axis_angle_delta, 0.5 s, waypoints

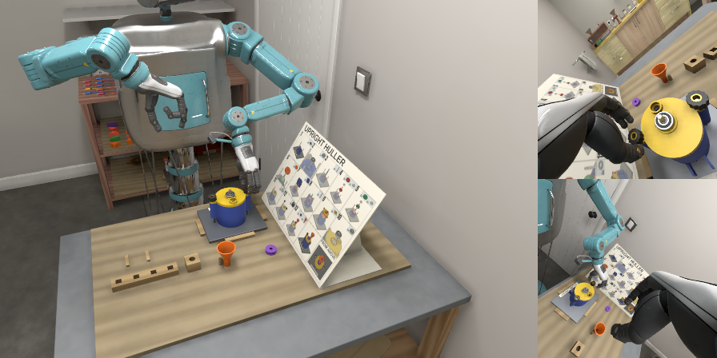R 520 -96 450, 0 0 -100, 0 100 0, 25, tips 15 19 124, 15 75 125, 6 43 74. L 424 135 146, 0 0 -100, -99 -17 0, 41, tips 15 -19 124, 24 -75 125, 7 -75 125. Base. Camera 1429 -210 881, -77 32 -55, 38 93 1

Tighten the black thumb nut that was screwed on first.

right position: 0.0 0.0 0.0; thumb: 0.0 0.0 0.0; index: 0.0 0.0 0.0; middle: 0.0 0.0 0.0
left position: 0.0 0.0 -0.8; gripper: 1.8; thumb: 0.1 -1.8 -0.3; index: -0.1 1.1 -0.2; middle: -0.1 1.1 -0.3
base: 0.0 0.0 0.0
